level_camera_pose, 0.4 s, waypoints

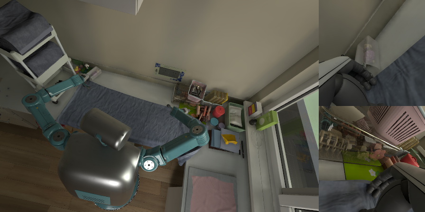R 351 1148 537, 5 100 3, 87 -6 48, 33, tips 14 21 124, 21 69 125, 4 70 125. L -443 1151 775, -16 98 6, -15 4 -99, 40, tips 15 -20 124, 21 -75 125, 4 -75 125. Camera 1928, 13 88 46, 99 -15 0
R588787384505600503587494548033t500500500i500500500m500500500 L389788444484598506485504401040t500500500i500500500m500500500

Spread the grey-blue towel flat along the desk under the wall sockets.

R587773381506600503586493550037t502498500i500504500m500503501 L392776441484599506485504401040t500500501m500499500
